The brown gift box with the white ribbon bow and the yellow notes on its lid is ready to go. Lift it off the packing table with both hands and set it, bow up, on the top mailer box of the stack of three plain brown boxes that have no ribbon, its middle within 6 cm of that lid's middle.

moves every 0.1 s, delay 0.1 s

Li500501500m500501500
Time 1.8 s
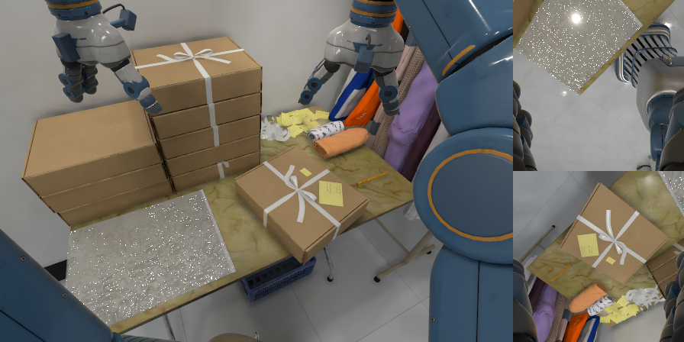C545 R541556352500600500406500535114t500428616i515570617m485570617e550540285 L443553348500600500594500465114t500572616i515429617m485429617e439524275

Lt500503497i500502500m500501499
Li500503500
Lt500501499i500503501m500502500
Lt500495501i500504501m500504501
Lt500492502i500505501m500505501
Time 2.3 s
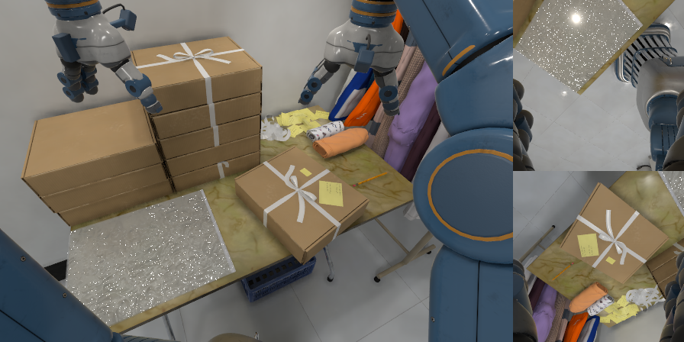C545 R541556352500600500406500535114t500428616i515570617m485570617e550540285 L443553348500600500594500465114t500574614i515433618m485431617e439524275

hold
Lt500492501i500504500m500504500
Lt500492501i500504500m500504500
Lt500493500i500504500m500504500
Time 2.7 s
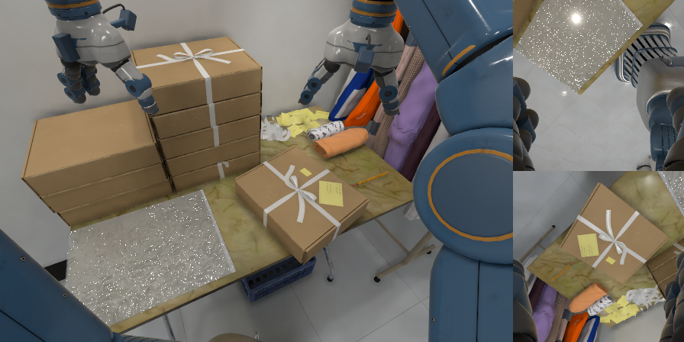C545 R541556352500600500406500535114t500428616i515570617m485570617e550540285 L443553348500600500594500465104t500564616i515438619m485437618e439524275

Li500504500m500505500
Li500504500
Li500504500
Ri500499500m500499500 Li500504499
Rt500497498i500500499m500501499 Li500504499
Rm500500499 Li500503499
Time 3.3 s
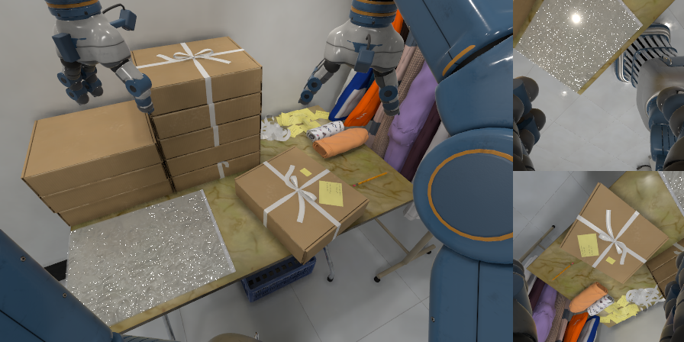C545 R541556352500600500406500535114t500428616i515570618m485570618e550540285 L443553348500600500594500465093t500559616i515444618m485442618e439524275

Rt500498498i500499499m500499499
Rt500502500i500497500m500498500
Rt500504500i500496500m500497500
Rt500506501i500495500m500496500
Rt500507501i500495500m500496500
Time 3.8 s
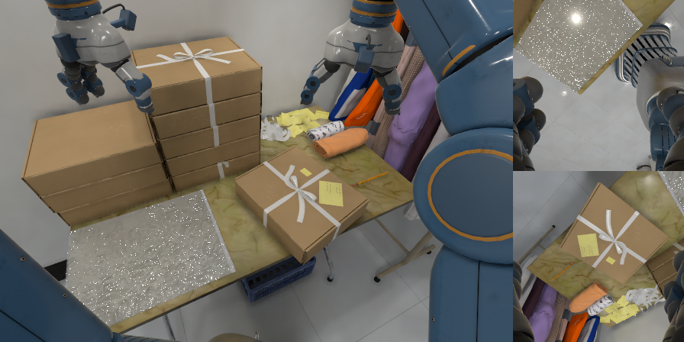C545 R541556352500600500406500535114t500429615i515566617m485567617e550540285 L443553348500600500594500465091t500559616i515447618m485442618e439524275

Ri500494500m500496500
Ri500495500m500498500
hold
hold
hold
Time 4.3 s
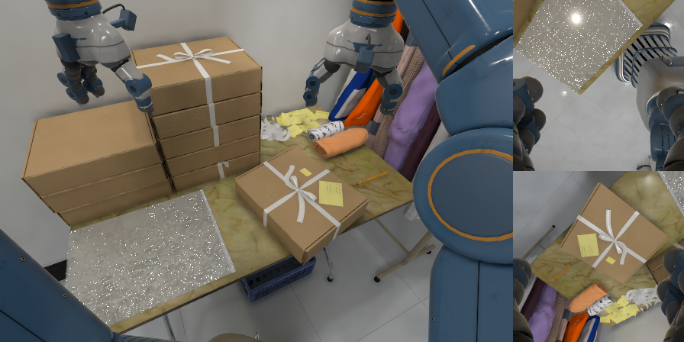C545 R541556352500600500406500535103t500435616i515559617m485563617e550540285 L443553348500600500594500465091t500559616i515447618m485442618e439524275

R500503500e500503500 L500503500
R500510500e500510500 L500510500e500510500
R500517499e501517499 L500517499e500517500
R500521499e502519498 L500521499e500521499
R500521499e501519498 L500521500e500521500
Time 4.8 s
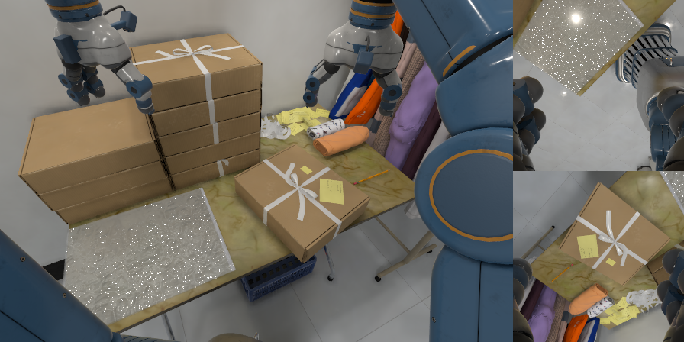C545 R541557352500600500406500535103t500435616i515559617m485563617e551541284 L443554348500600500594500465091t500559616i515447618m485442618e439525275

R500518499e498521501 L500518500e500520501
R499511500e497516503 L500511500e500514501
hold
hold
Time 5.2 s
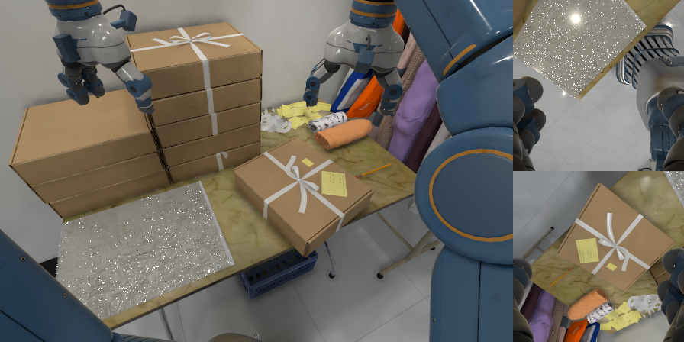C545 R541556351500600500406500535103t500435616i515559617m485563617e550540285 L443553348500600500594500465091t500559616i515447618m485442618e439524275

hold
hold
hold
R505505501501503502500 L505506498
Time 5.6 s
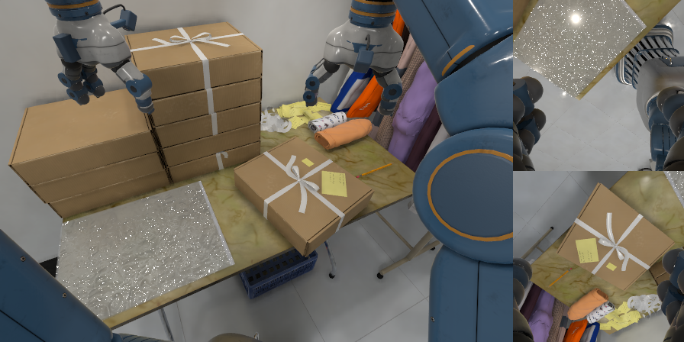C545 R541556352500600500406500535103t500435616i515559617m485563617e550540285 L443553348500600500594500465091t500559616i515447618m485442618e439524275

R510512503502506504500 L511514496501501501500
R517523505504511507500 L521525494501503501500
R523532508505515510500 L529535493501503501500
R527537509505517513500 L533540492501503502500
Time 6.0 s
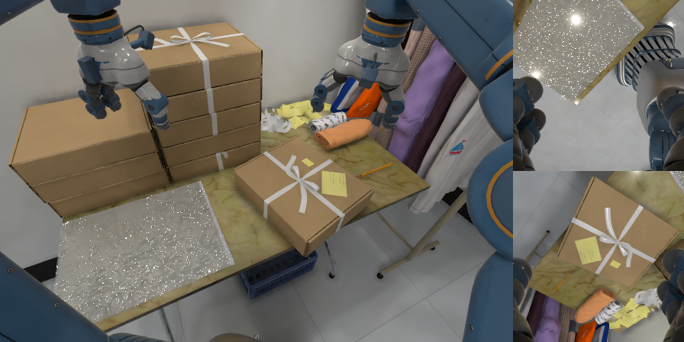C545 R548566354491599506414489549103t500435616i515559617m485563617e562536278 L452564346498600501593502463091t500559616i515447618m485442618e439523271

R528539510505518514500 L535542491501504502500
R528539510504518515500 L535543491502504501500
R528539509503518515500 L535543491502504501500
R528540510502518515500 L535543491501504501500
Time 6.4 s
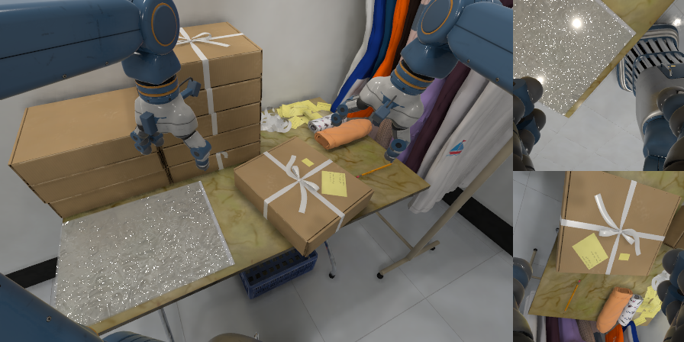C545 R560584358472595516435469569103t500435616i515559617m485563617e574536272 L467584342495600503590506457091t500559616i515447618m485442618e439523270

R528541510502518516500 L535543491501504501500
R528541510501517516500 L534543491501504501500
R529540509500516516500 L534542491501504501500
R528541509499516517500 L535542491501504502500
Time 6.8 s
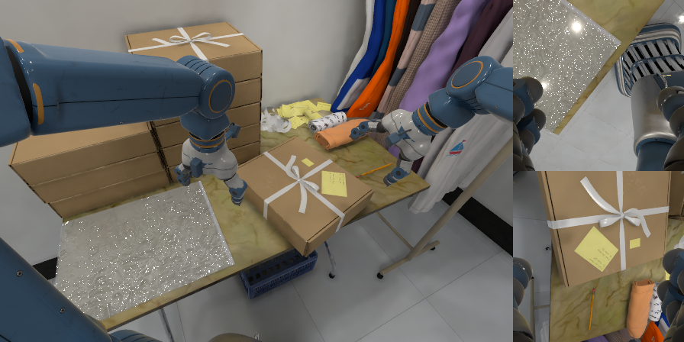C545 R573602363455585527465456582103t500435616i515559617m485563617e585542273 L483603338493600505587508452091t500559616i515447618m485442618e443523278

R527541510499515517500 L535543491501503502500
R527541509498514518500 L535543491502503501500
R527542508497514518500 L534543491502504501500
R525543508497514518500 L535543491501504501500
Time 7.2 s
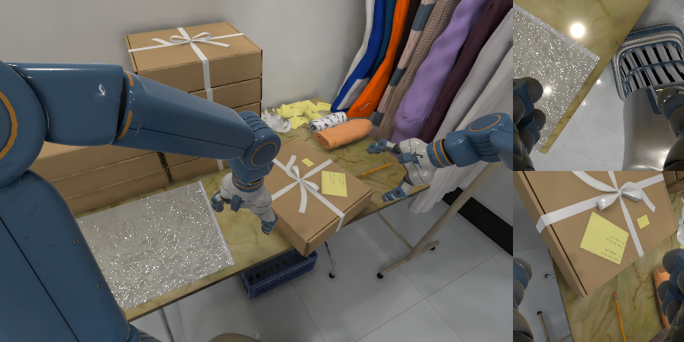C545 R585621367441572536497454589103t500435616i515559617m485563617e597556277 L499623335490599507584512447091t500559616i515447618m485442618e452526292

R524544507496513519500 L535543491501504502500
R523546506495511519500 L534543492501504502500e537518535
R522548505495511519500 L534542491501504501500e540521532
R519549504495510520500 L534541491501504501500e543522526
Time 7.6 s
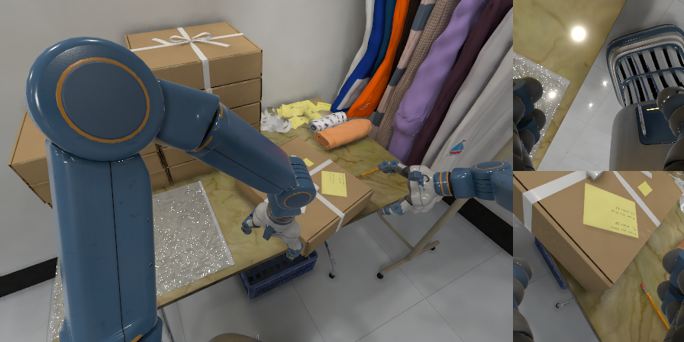C545 R594639369430558542523462590103t500435616i515559617m485563617e605572281 L512640331488599509581515443091t500559616i515447618m485442618e465531304

R516547502495509519500 L532539492501503501500
R512537500496507514500 L524530494501502501500
R507524500497504509500 L515519495501502500500
R502511500499502504500 L506509497
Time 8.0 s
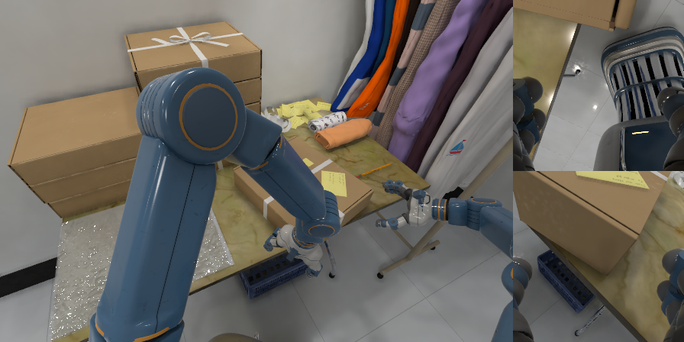C545 R601657370423543547541477588103t500435616i515559617m485563617e609597284 L525655328486598510578517440091t500559616i515447618m485442618e483541313

R500503500500501501500 L502502499
L500499500500500500500
R500500499
R499500500 L500500501
R494502503 L500501505
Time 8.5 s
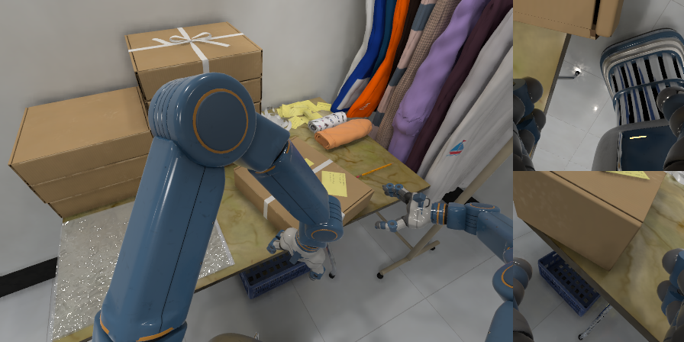C545 R601659370423541548543478588103t500435616i515559617m485563617e609601285 L526657328487599511578517439091t500559616i515447618m485442618e486543314

R488504506 L501502509
R483507511 L502504515
R479509514500499500500 L502505519
R479509515 L503505520
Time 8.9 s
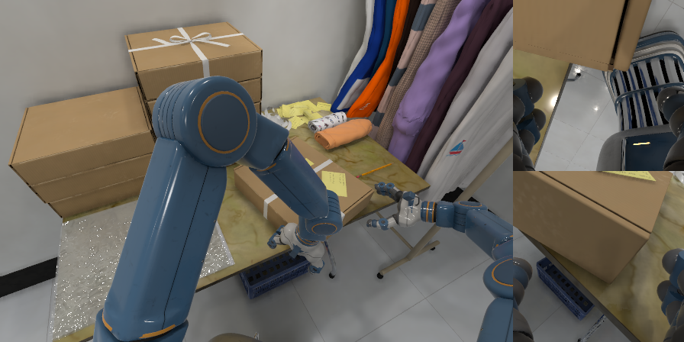C545 R595662374422541548543478588103t500435616i515559617m485563617e607603287 L527658333486599511578517439091t500559616i515447618m485442618e486544316

R480508513 L504504519
R483505507500499500500 L505502515
R486501501500498500500 L506500512
R488500496500498500500 L509499510
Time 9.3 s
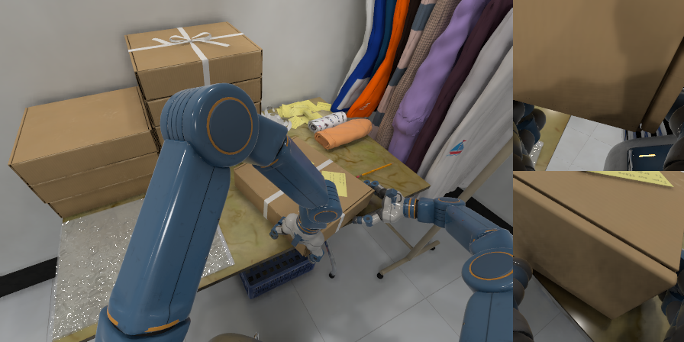C545 R587665379421541546541479589103t500435616i515559617m485563617e603606291 L529660341486599510578517439091t500559616i515447618m485442618e487548319

R489499493500497500500 L511499509
R488500491i503491502 L512499508i506501500e504508505
R487500491i507486503 L513499508i512504500
R485500494501500500500i508484504 L512498506i511508501
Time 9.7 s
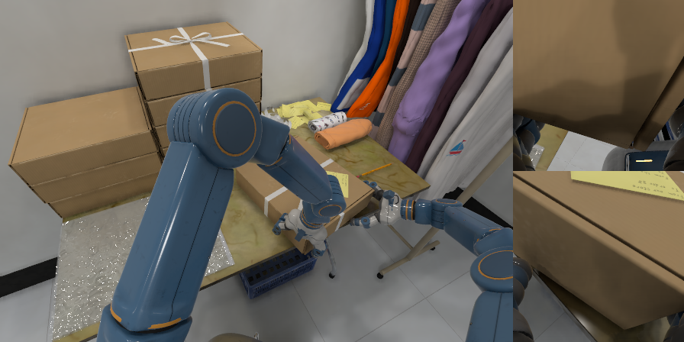C545 R585665376421541546541479589108t500435616i511568614m485563617e605602289 L531660344486598510580518442094t500559616i506443616m485442618e488551321

R483499497501502500500 L511496504500504500500i511513502
R483495498501501499500 L511492502
R484491498502499499500 L511488502501506501500i511513503
R485488498503497499500 L511484501502507502500i511513503
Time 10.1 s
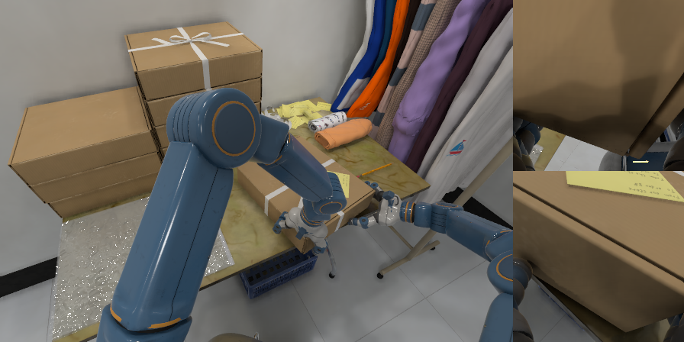C545 R584663376424540551547481586107t500435616i512567614m485563617e607599287 L531659345486598510581517444093t500559616i505444615m484442618e487551321

R485486498504496499500 L511481501502507502500i511513503
R485482499504497499500t500501501 L511478501502507502500i511513503
R485480499505497500500t500502502 L511476501502507503500i511514502
R485482499t500504502 L512478501502506503500
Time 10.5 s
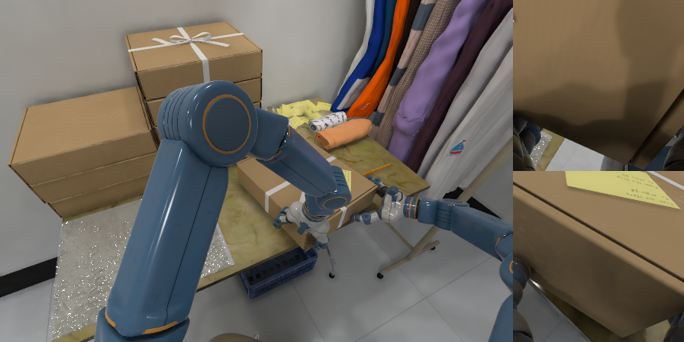C545 R584656375422537551547479586108t500434616i511566614m485563617e608594285 L531651345483598513581521445091t500559616i503447616m483443618e486546317

R485486500504497499500t500505502 L512482501502506503500i512514501
R485491500t500506502 L512489501501507502500i512514501
R485496500504498498500t500507501
Li511512502
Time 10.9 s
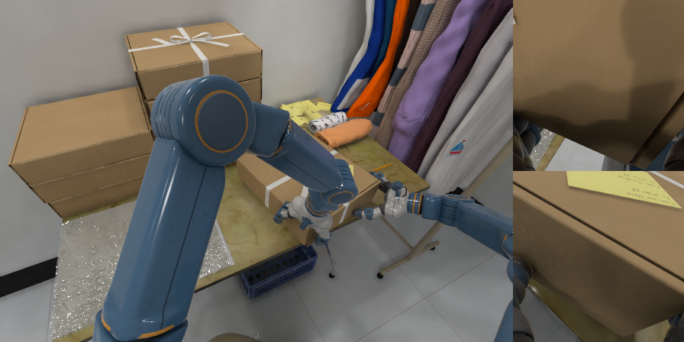C545 R584652376422535551546479586107t500435616i511567614m485563617e608592285 L531647345482597515581523445090t500559616i502449616m483443618e486544316

Li511510502
Li511509503
R484499499 L511496500i511508503
R482497498 L508494499i511507503
R479494495503499498500 L504490498
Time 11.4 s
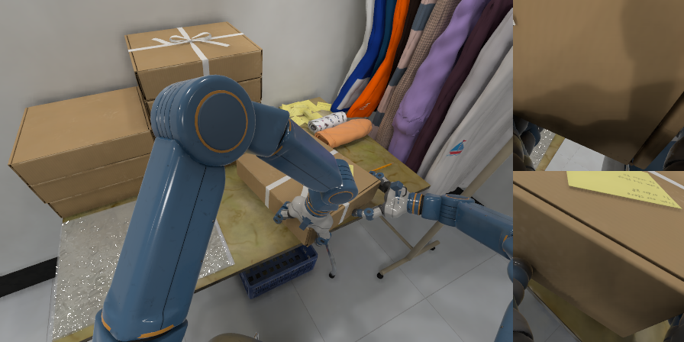C545 R584652375422535551546479586107t500435616i511567614m485563617e608592284 L531647345482597515581523445091t500559616i502447616m483442618e486544316

R472488490503500498500 L496485494501508502500m502501500
R464481485504500498500 L488479489501509502500i512509502
R456475480504501498500 L480473485501509502500i512510501
R451471476504501498500e502460480 L474469482500509502500
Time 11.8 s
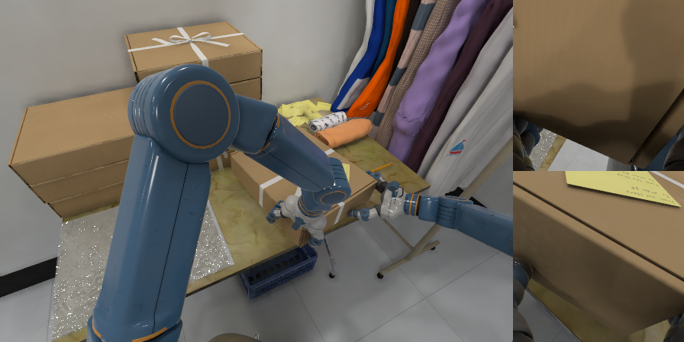C545 R578648372422535553548479585107t500435615i512567614m485563617e610584280 L525642342482597516579524444092t500559616i502446616m483442618e480539312

R449469474504501498500 L472468481500510502500
R448469474503501498500 L471468481i511510501
R449469475503500498500 L472468482500509502500
R450469477504500497500 L472469483500509502500i511510502
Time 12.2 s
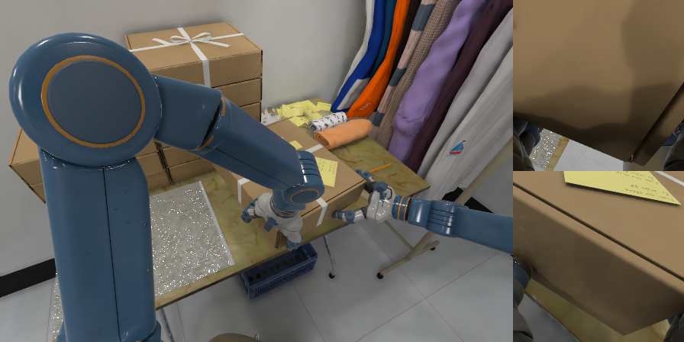C545 R563636362425534556552479583107t500435615i512567614m485563617e611569271 L508630334483597517577524441091t500559616i502447615m483442618e463528299

R452471479504500497500 L474471485
R454472481 L476473486500508503500i511509503
R455473482503499497500 L477474486500508503500i511509504
R455473482 L477474487
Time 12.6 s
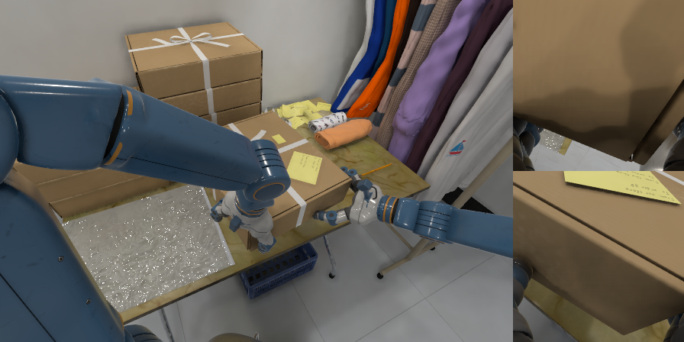C545 R548625354426533558554479581107t500435615i512567614m485563617e611560264 L493618327483597518575524439091t500559616i502447615m483442618e448523282

R454472481 L476474486i511509504
R452471481504499497500 L474473484i511511504
R449470480504498497500e498497497 L472472482i512512503
R448470479504497497500e484480501 L471473480500505503500i512513501
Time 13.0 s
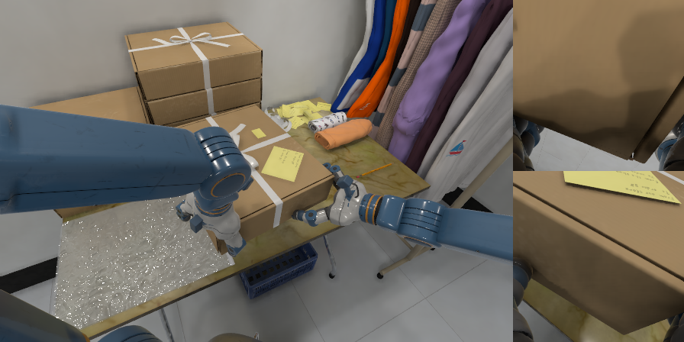C545 R531613345426533559555479581107t500435615i513567614m485563617e610556259 L476606318484597518575524438092t500559616i500445617m482442617e432525255

R447470478504496497500 L470474478500504503500i512512502
R448471477504495497500 L471475475500503503500i512511501
R447474476504494496500 L470479472500502503500
R445477475504493496500 L469482470499501503500
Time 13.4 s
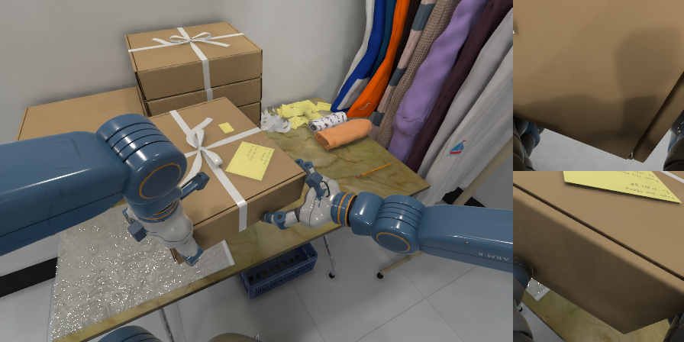C545 R512603337423532555551480584106t500436615i513567614m485563617e600546260 L459596307484597518578524442092t500559616i500446615m481442617e423534232

R444480476504492496500 L469484471499500504500i511512501
R443483478504492496500 L469486472499499504500i511513502
R441485481504492496500e458479512 L467489476499499504500i511514502
R439487485504492496500 L464491482499500503500i511513503
